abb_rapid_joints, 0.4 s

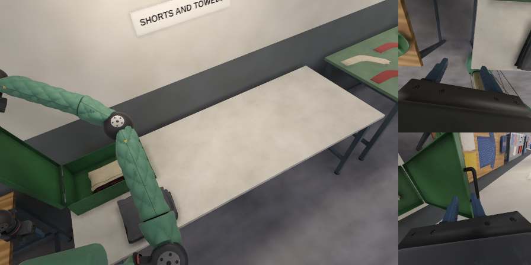R joints 118 7 -82 55 -47 76 -124, 855 227 719, 0 71 -71, 0 71 71, 29. L joints 115 71 -105 138 -79 90 55, 511 305 281, 0 0 -100, -19 -98 0, 76. Torso joints 676. Base. Camera -201 -329 1317, 62 -23 -75, -46 -88 -11
T_ROB_R: MoveAbsJ [117.7,7.0,-82.3,55.4,-47.0,76.1,-123.5], vmax, fine, tool0;
T_ROB_R: g_MoveTo 29.0;
T_ROB_L: MoveAbsJ [115.2,70.8,-105.0,138.3,-78.6,90.1,55.2], vmax, fine, tool0;
T_ROB_L: g_MoveTo 75.5;
Set_torso [676.3];
Set_base [0.0,0.0,0.0];

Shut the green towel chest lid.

T_ROB_R: MoveAbsJ [117.9,2.3,-81.9,49.3,-47.6,76.6,-124.5], vmax, fine, tool0;
T_ROB_L: MoveAbsJ [115.3,70.6,-104.9,138.3,-78.5,90.1,55.4], vmax, fine, tool0;
Set_base [0.0,-0.1,0.0];
